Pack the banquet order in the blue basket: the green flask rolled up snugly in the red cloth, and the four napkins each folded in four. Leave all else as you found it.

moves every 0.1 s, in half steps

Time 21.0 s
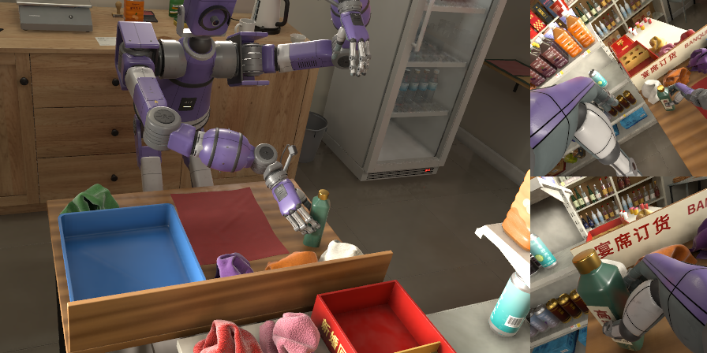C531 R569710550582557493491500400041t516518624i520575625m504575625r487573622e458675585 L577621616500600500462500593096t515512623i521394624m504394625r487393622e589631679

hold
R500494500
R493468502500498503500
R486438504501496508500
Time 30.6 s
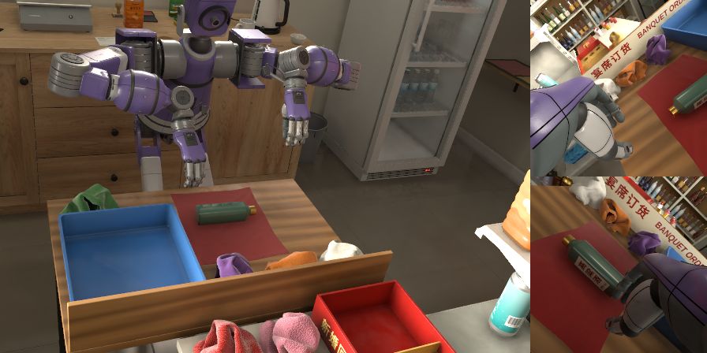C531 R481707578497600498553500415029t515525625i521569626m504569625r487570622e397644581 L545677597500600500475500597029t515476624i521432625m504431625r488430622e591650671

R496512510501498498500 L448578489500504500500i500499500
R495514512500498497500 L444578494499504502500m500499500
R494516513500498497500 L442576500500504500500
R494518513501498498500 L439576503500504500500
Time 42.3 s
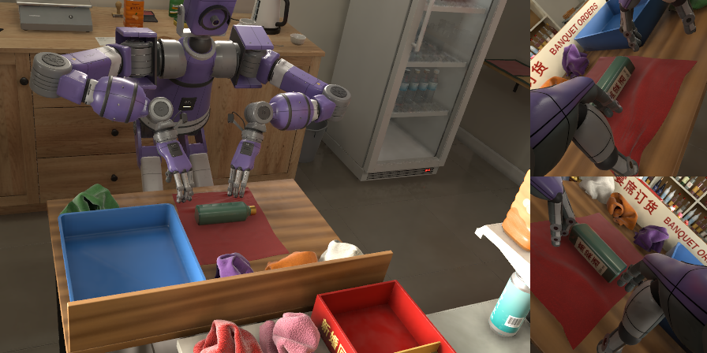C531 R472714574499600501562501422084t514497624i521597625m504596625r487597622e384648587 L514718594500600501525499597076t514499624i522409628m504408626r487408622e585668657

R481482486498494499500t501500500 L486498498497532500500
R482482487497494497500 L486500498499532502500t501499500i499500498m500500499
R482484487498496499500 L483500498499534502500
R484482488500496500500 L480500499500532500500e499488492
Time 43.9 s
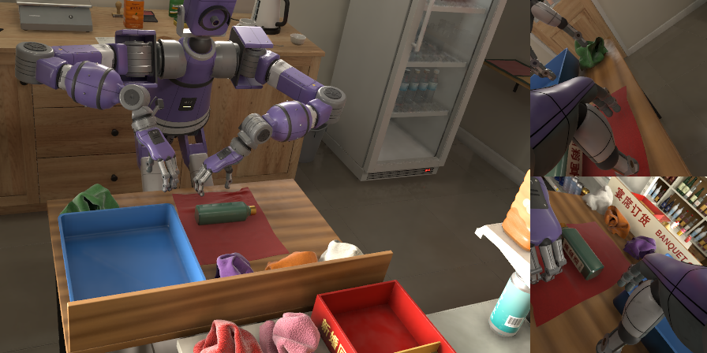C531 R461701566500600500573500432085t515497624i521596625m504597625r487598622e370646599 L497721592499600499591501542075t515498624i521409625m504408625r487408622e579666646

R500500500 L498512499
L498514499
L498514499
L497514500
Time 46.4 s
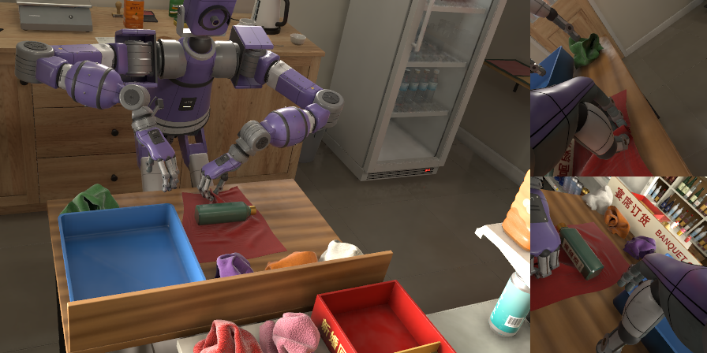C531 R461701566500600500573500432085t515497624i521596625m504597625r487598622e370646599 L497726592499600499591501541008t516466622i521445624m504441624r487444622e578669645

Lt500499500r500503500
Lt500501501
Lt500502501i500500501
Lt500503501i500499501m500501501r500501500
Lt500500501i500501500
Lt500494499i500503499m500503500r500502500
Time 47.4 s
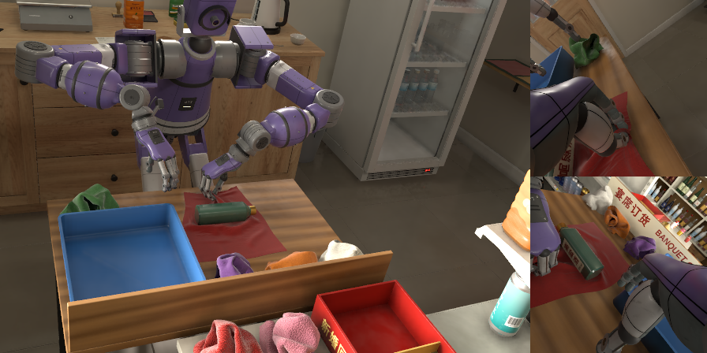C531 R462701566500600500573500432085t515497624i521596625m504597625r487598622e370646599 L497726592498600499591502541001t516463623i521448624m504446624r488449622e578669645

Lt501491497i499506498m501503499r500502500
L500500500r500502500
L503494497503498500500t501490497
L502486494504498501500m500502500
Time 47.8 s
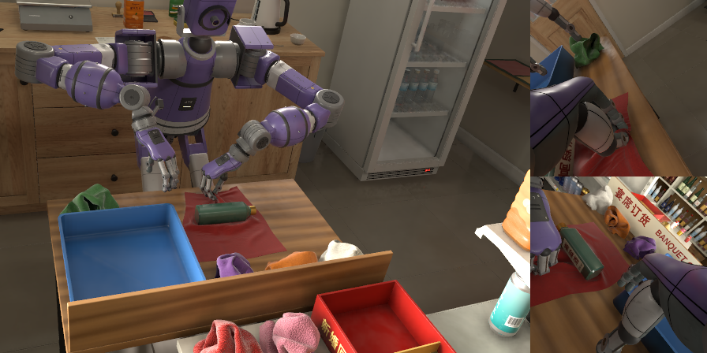C531 R462701566500600500573500432085t515497624i521596625m504597625r487598622e370646599 L497725592498600501591501541000t515463623i521448625m505448624r488451622e578669645

L502482494504498501500
L502480494504498501500i500507498m500502500r500501500
L504480493504498501500t501490497m500502499
L502482494504498501500i499508497r500501500
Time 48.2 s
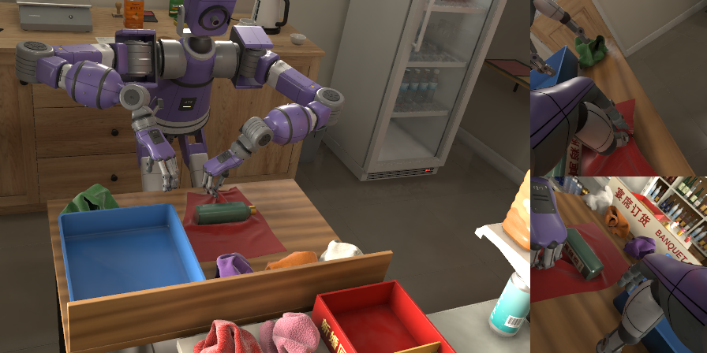C531 R462701566500600500573500432085t515497624i521596625m504597625r487598622e370646599 L497722590498600504591501542000t515463623i521448625m505448624r488452622e578667644

L502482494504496501500t501489497i499508497m500503499r500501500
L502484494504496501500r500501500
L501490496
Lt501488496i499509497m500503499
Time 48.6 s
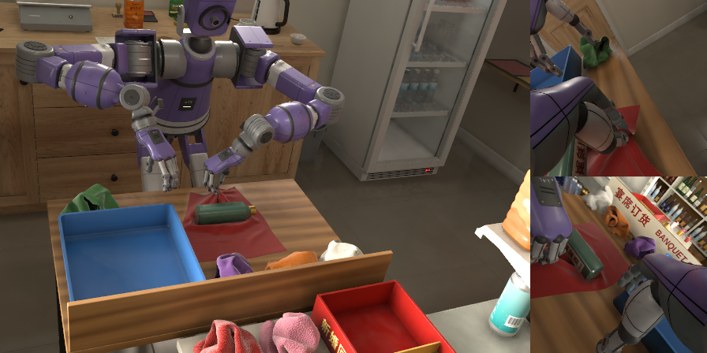C531 R462701566500600500573500432085t515497624i521596625m504597625r487598622e370646599 L498719590497600506590500544000t515462623i521448625m504449624r488453622e578666644

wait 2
Li500509497m500503499
L501496498502500501500
L505484488506498502500
L509472481507496504500t501487496m500503499
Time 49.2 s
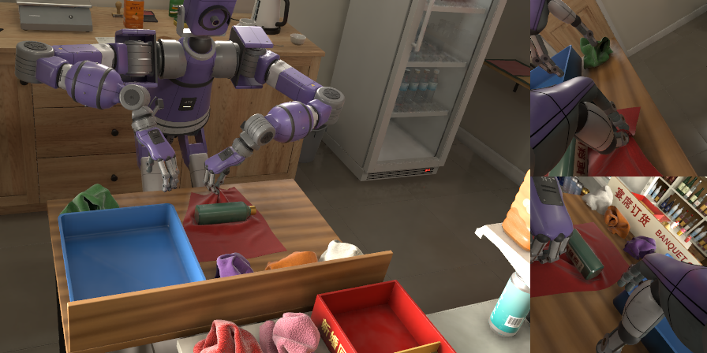C531 R462701566500600500573500432085t515497624i521596625m504597625r487598622e370646599 L498718589496600508590500544000t515463624i522449626m504450625r488453622e577666643

L511468475509494505500i498509497
L511472475509494505500
L511476472512494505500t502486495i499510496m500504498
L512478471512494505500i499510496e491490486
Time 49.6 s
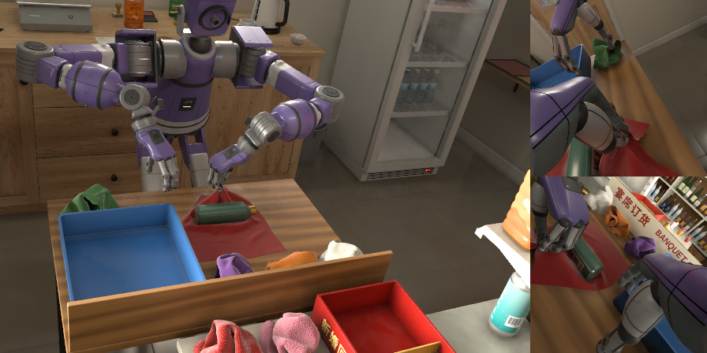C531 R462701566500600500573500432085t515497624i521596625m504597625r487598622e370646599 L500712584492599514588500548000t515463624i521449626m504450625r488453622e576664641

L512484471510496506500e489492485
L513486469510494506500
L515490468512494508500
L515490465513494509500
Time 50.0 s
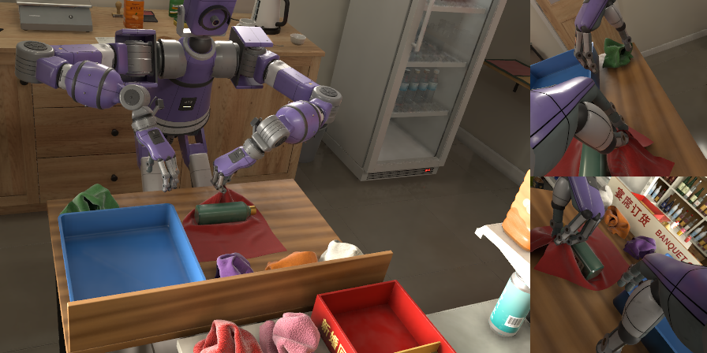C531 R462701566500600500573500432085t515497624i521596625m504597625r487598622e370646599 L502709579488597521586500551000t514463624i520449626m503451625r488453622e573663638

L515494465515494510500
L515494465515494510500
L516496463515494507500
L516500463515494507500
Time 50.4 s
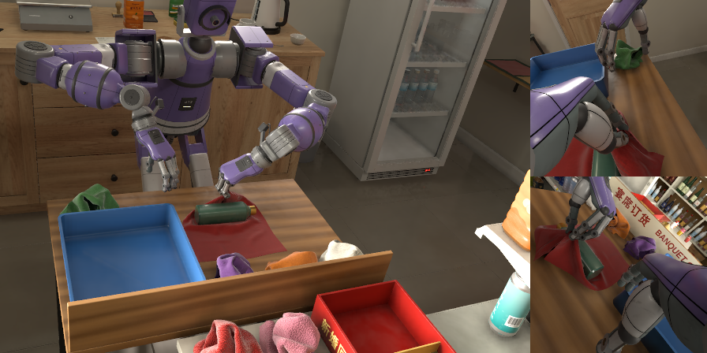C531 R462701566500600500573500432085t515497624i521596625m504597625r487598622e370646599 L506707571479593532583500555000t514463624i520449626m503451625r488453622e568665633

L515504465513496509500
L516508463515496510500
L516510463515494510500
L515514465515494510500
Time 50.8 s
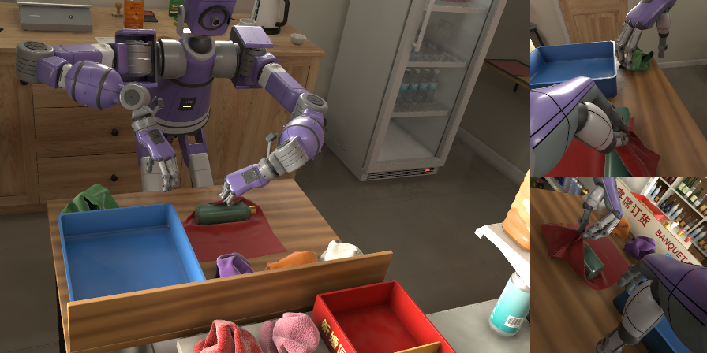C531 R462701566500600500573500432085t515497624i521596625m504597625r487598622e370646599 L508708564471587540581500558000t514463624i520449626m503451625r488453622e561667627

L515518465515496510500
L512518471513496509500
L507510482
hold
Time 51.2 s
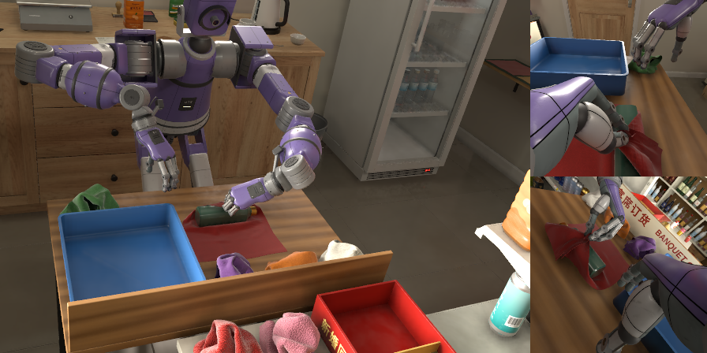C531 R461701566500600500573500432085t515497624i521596625m504597625r487598622e370646599 L510711558465581547580500560000t514463624i520449626m503451625r488453622e550668621

L503500500
hold
hold
hold
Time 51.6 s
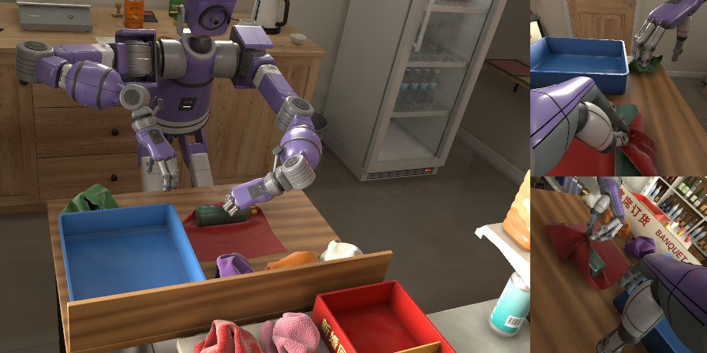C531 R462701566500600500573500432085t515497624i521596625m504597625r487598622e370646599 L510711558465581547580500560000t514463624i520449626m503451625r488453622e550668621

L495490512495502496500
L488480526488504492500e558488531
L484476537485504490500
L484480539485504490500
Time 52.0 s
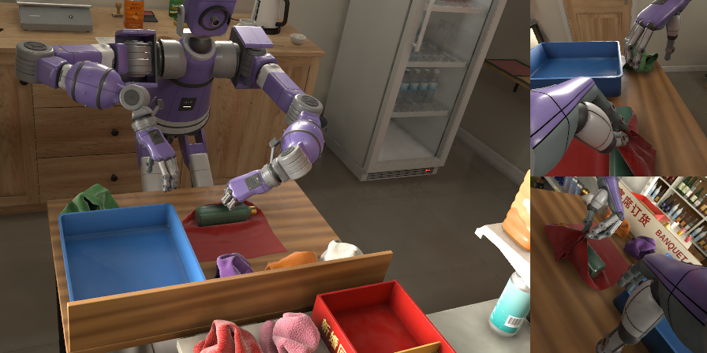C531 R462702566500600500573500432085t515497624i521596625m504597625r487598622e370646599 L509709561469585543581500559000t514463624i520449626m503451625r488453622e559666626

L483486538485504490500
L484490537487504491500
L484494537485506490500
L484498539484506491500
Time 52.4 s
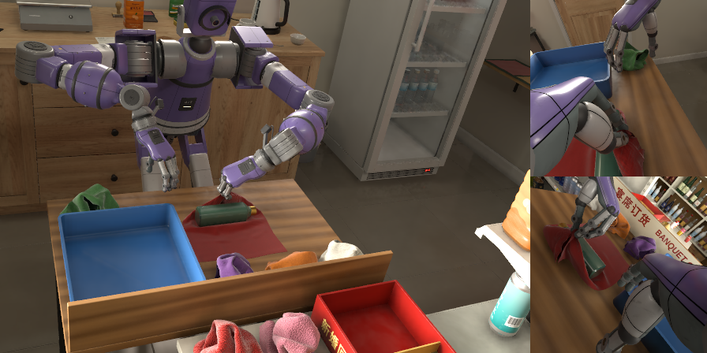C531 R462701566500600500573500432085t515497624i521596625m504597625r487598622e370646599 L506706570478592533583500556000t514463624i520449626m503451625r488453622e568665632

L483502541482506490500e529486525
L483506541482506490500
L482506540481508489500
L483510538481506489500
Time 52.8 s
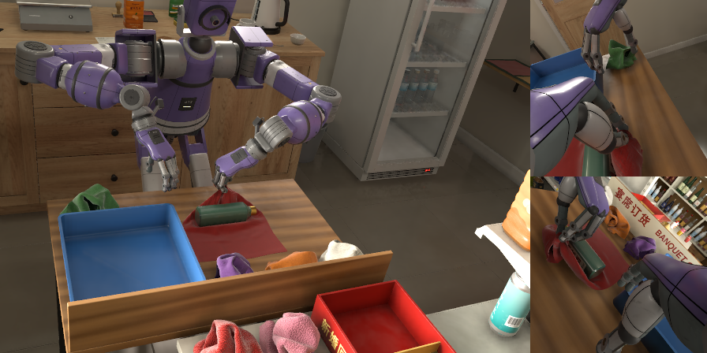C531 R462701566500600500573500432085t515497624i521596625m504597625r487598622e370646599 L503707578486597521585500552000t514463624i520449626m503451625r488453622e574662638

L484512537484506488500
L485514535484508491500
L488518532484508491500
L487526531484508491500
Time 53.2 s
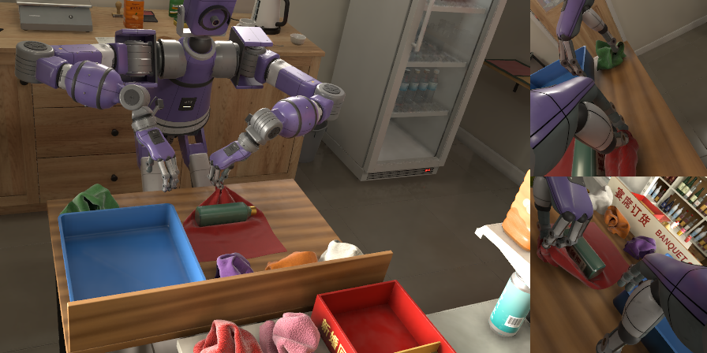C531 R462701566500600500573500432085t515497624i521596625m504597625r487598622e370646599 L500710584494599510588500548000t514463624i520449626m503451625r488453622e577662642

L488530529484508491500e508502512
L488530526485506493500e508498509
L494520516491504495500e505502507
Le502502501
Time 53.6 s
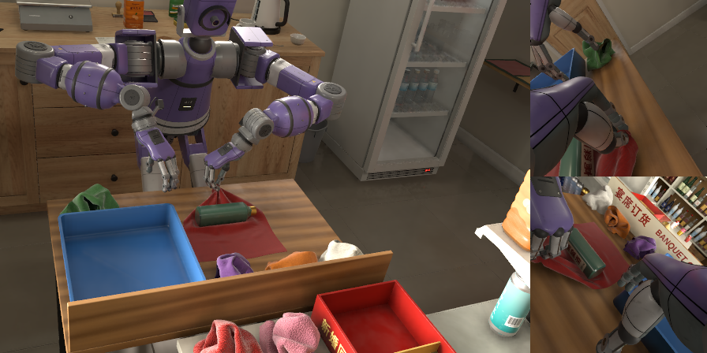C531 R462702566500600500573500432085t515497624i521596625m504597625r487598622e370646599 L498716589500600500590500544000t514463624i520449626m503451625r488453622e578662644

L500500500
hold
hold
hold
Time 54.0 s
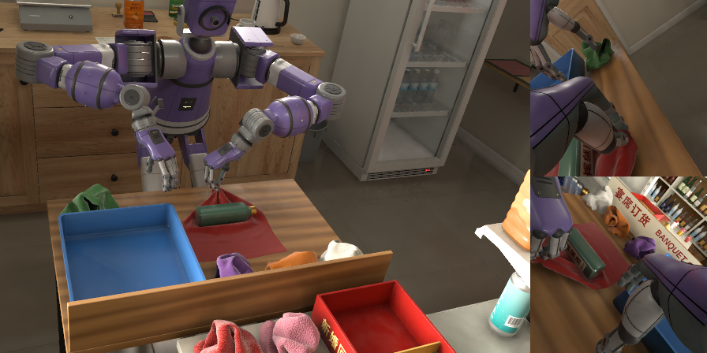C531 R462701566500600500573500432085t515497624i521596625m504597625r487598622e370646599 L498716589500600500590500544000t514463624i520449626m503451625r488453622e578662644

L505486488506498502500
L510474477512496505500
L513468469515496507500
L513470469516498509500
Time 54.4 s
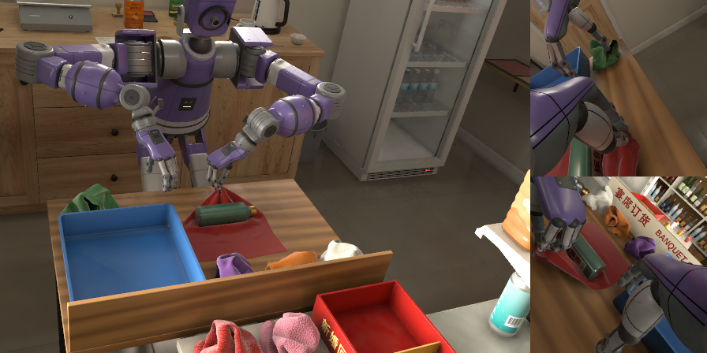C531 R462701566500600500573500432085t515497624i521596625m504597625r487598622e370646599 L500711585496600508589500546000t514463624i520449626m503451625r488453622e577661642

L513476469515498507500
L513482466515498507500
L515488465515498507500
L516490463515498507500
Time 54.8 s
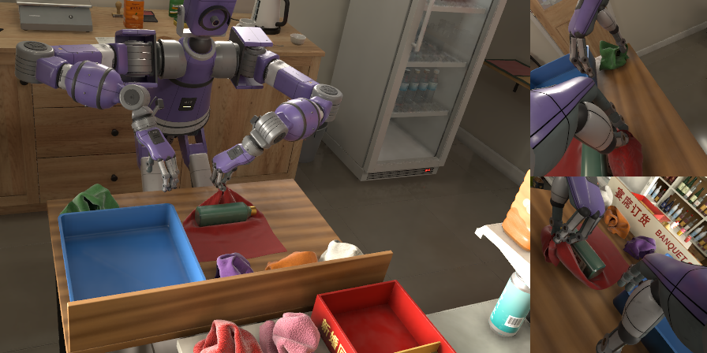C531 R462701566500600500573500432085t515497624i521596625m504597625r487598622e370646599 L502707578490598519588500547000t514463624i520449626m504451625r488453622e574662638

L516492461513498506500
L516494461513500506500
L517498459512500508500
L517500459512500508500e467500468
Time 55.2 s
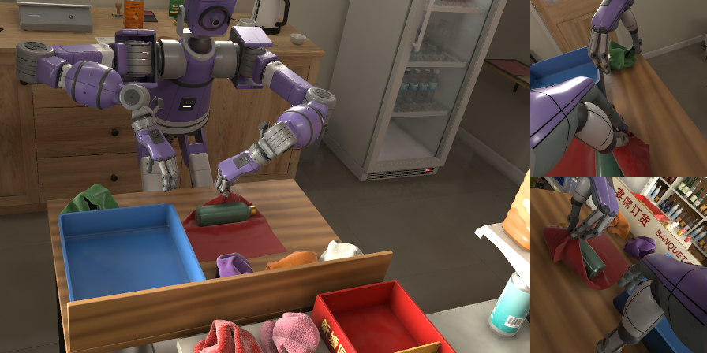C531 R462701566500600500573500432085t515497624i521596625m504597625r487598622e370646599 L506706570485595528588500547000t514463624i520449626m504451625r488453622e568663633

L517502462510500506500
L516504463506500505500
L515512465503500505500
L515516465503500505500
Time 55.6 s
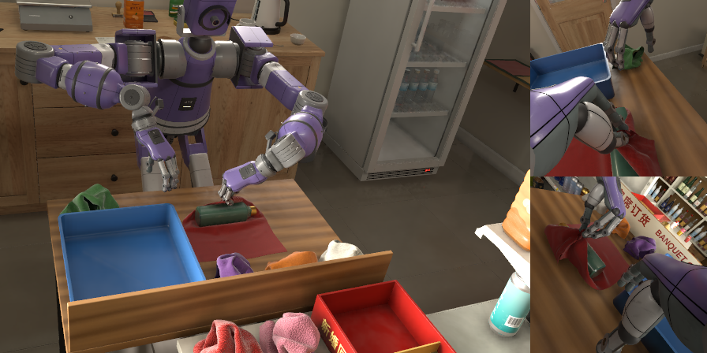C531 R462701566500600500573500432085t515497624i521596625m504597625r487598622e370646599 L509708563481593533588502547000t514463624i520449626m503451625r488453622e561664627

L515520465503500505500
L513522466502500504500
L507516480502500501500
hold
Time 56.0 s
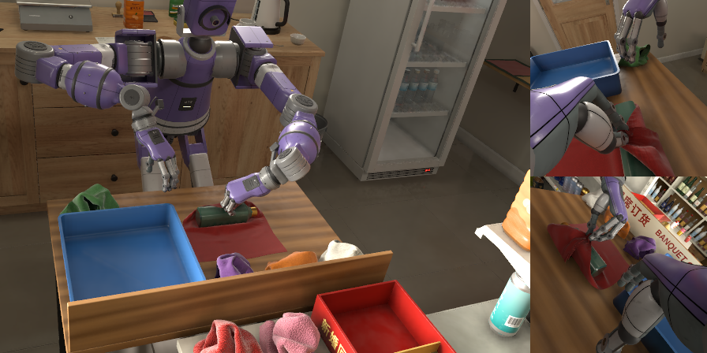C531 R462701566500600500573500432085t515497624i521596625m504597625r487598622e370646599 L511711558478591534588504547000t514463624i520449626m503451625r488453622e553666622

hold
hold
L501500498
hold
hold
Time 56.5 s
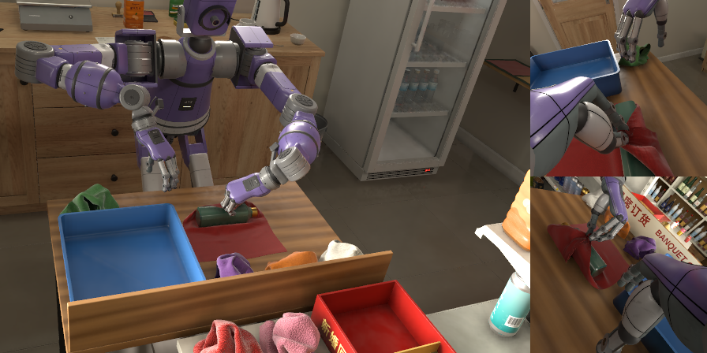C531 R462701566500600500573500432085t515497624i521596625m504597625r487598622e370646599 L511711558479591534588503547000t514463624i520449626m503451625r488453622e553666622

hold
L501502496
L504506493
L504508490
L504506493
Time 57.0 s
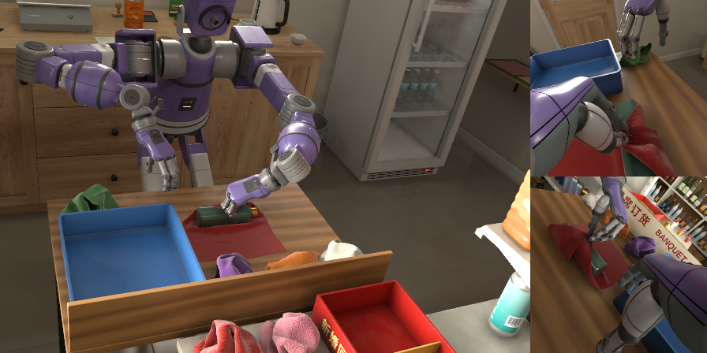C531 R462701566500600500573500432085t515497624i521596625m504597625r487598622e370646599 L511712556478591534588503547000t514463624i520449626m503451625r488453622e551666621

L501504496
L501502498
hold
hold
Lt502489496i500507497m501501499r499497500
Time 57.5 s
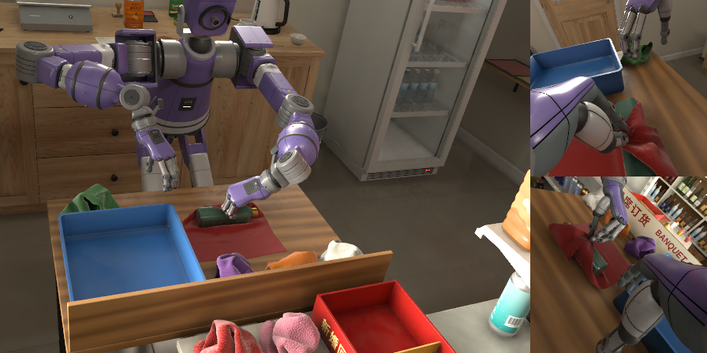C531 R462701566500600500573500432085t515497624i521596625m504597625r487598622e370646599 L511713556479591534588503547000t514463624i520449626m504451625r488453622e550666621

Lt501502499i501493500m500488501r499488501
Lt500518501i501478501m500476502r498473501
L500500500502500501500t500523501i500474500m500475501r499472500
Lt500519501i500479499m500482500r501482499
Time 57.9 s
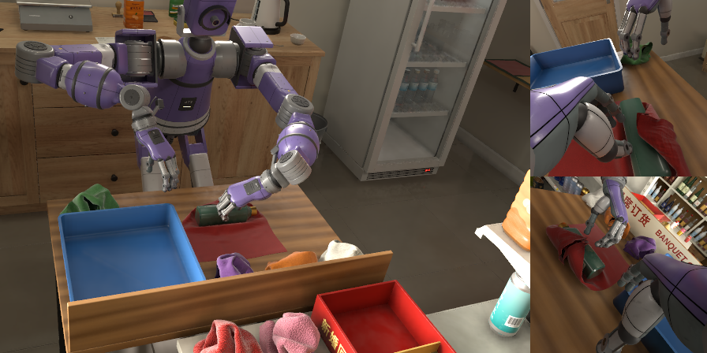C531 R462701566500600500573500432085t515497624i521596625m504597625r487598622e370646599 L511713556478591535588503547039t515480625i521426626m504426626r486425622e550666621

Lr502492499
Li500497500
hold
Lr500499500
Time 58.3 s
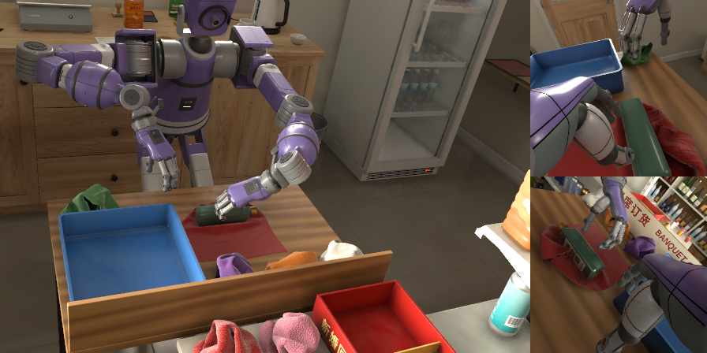C531 R462701566500600500573500432085t515497624i521596625m504597625r487598622e370646599 L511713556478591535588503547050t515486625i521421626m504421626r488421622e550666620

hold
hold
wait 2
L509484505494490495500
L518466513491478489500
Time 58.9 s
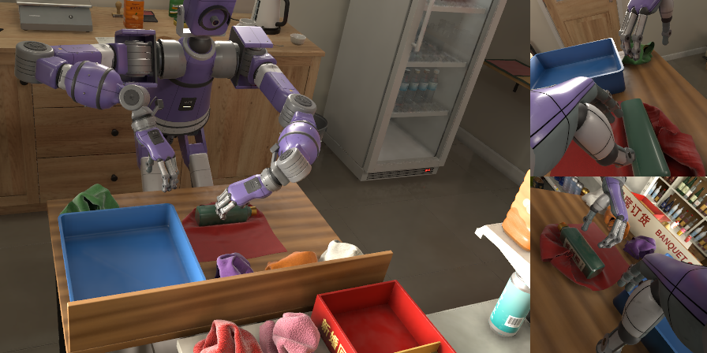C531 R461702566500600500573500432085t515497624i521596625m504597625r487598622e370646599 L512711556479592532586502551050t515486625i521421626m504421626r488420622e552666622

L524458521489472488500e591470557
L522462524491472489500
L520464523489472488500
L519468524489474488500
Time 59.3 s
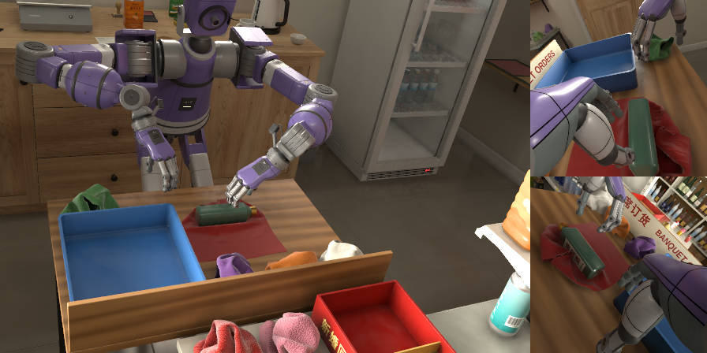C531 R462701566500600500573500432085t515497624i521596625m504597625r487598622e370646599 L517703560482596520574500567050t515486625i521421626m504421626r488420622e569660633

L520472528488474490500
L522478530491474489500
L520484528492472491500
L519490530495472490500
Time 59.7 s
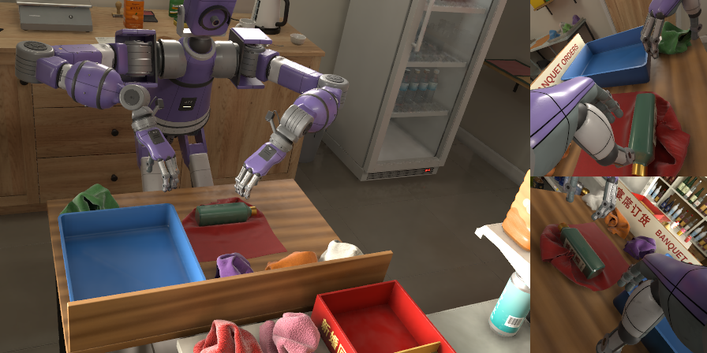C531 R462701566500600500573500432085t515497624i521596625m504597625r487598622e370646599 L521699566486598511560500580050t515486625i521421626m504421626r488420622e578654643

L519492530495472490500e527468542
L521492534497470492500
L520492535495470493500
L520494538498470493500
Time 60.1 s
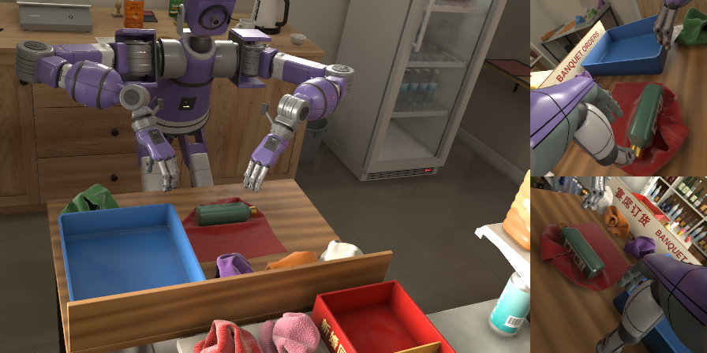C531 R462701566500600500573500432085t515497624i521596625m504597625r487598622e370646599 L526697573491599505542500591050t515486625i521421626m504421626r488420622e584649652

L518496540498470493500
L519496543498470493500
L519496545497470492500
L519496548498470490500
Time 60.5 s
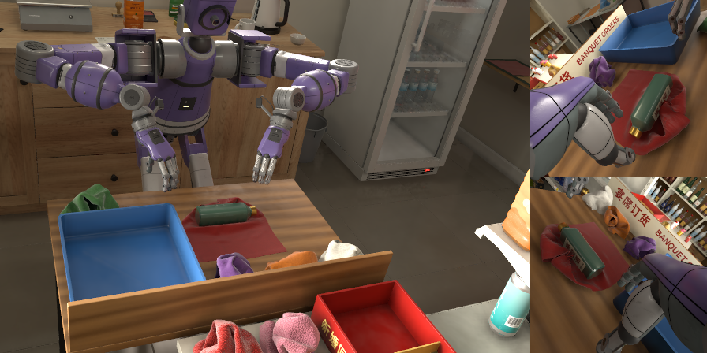C531 R462701566500600500573500432085t515497624i521596625m504597625r487598622e370646599 L530697582496600501521500598050t515486625i521421626m504421626r488420622e587646660

L518498550498470490500
L516500546498472493500
L512500529498482496500
hold
